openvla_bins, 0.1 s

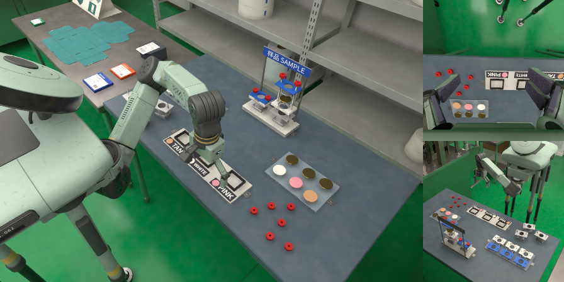R -12 90 860, 0 68 73, -69 -53 50, 120. Base. Camera 899, 0 -68 -73

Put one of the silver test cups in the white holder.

128 128 128 128 128 128 255 142 115 135
